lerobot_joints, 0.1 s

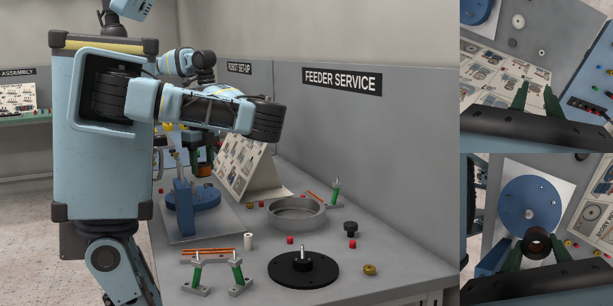R joints 83 10 -90 126 -103 96 -7, 225 9 139, -1 0 -100, 86 52 -1, 51. L joints 107 78 -92 128 96 -94 58, 325 358 241, 0 0 -100, -16 99 0, 31. Torso joints 515. Base. Camera 13 -1227 494, 23 94 -24, 97 -25 -6
{"right_j1.pos": 82.7, "right_j2.pos": 10.3, "right_j3.pos": -89.8, "right_j4.pos": 125.5, "right_j5.pos": -103.3, "right_j6.pos": 96.4, "right_j7.pos": -6.8, "right_grip.pos": 47, "left_j1.pos": 107.1, "left_j2.pos": 78.4, "left_j3.pos": -91.7, "left_j4.pos": 127.5, "left_j5.pos": 95.9, "left_j6.pos": -94.4, "left_j7.pos": 58.3, "left_grip.pos": 28, "t1.pos": 514.9, "forward.pos": 0.0, "left.pos": 0.0, "turn_left.pos": 0.0}

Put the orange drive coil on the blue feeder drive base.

{"right_j1.pos": 82.1, "right_j2.pos": 3.6, "right_j3.pos": -90.2, "right_j4.pos": 123.8, "right_j5.pos": -103.4, "right_j6.pos": 97.2, "right_j7.pos": -1.9, "right_grip.pos": 38, "left_j1.pos": 107.1, "left_j2.pos": 78.3, "left_j3.pos": -91.6, "left_j4.pos": 127.5, "left_j5.pos": 95.9, "left_j6.pos": -94.3, "left_j7.pos": 58.4, "left_grip.pos": 28, "t1.pos": 515.0, "forward.pos": 0.0, "left.pos": 0.0, "turn_left.pos": 0.0}
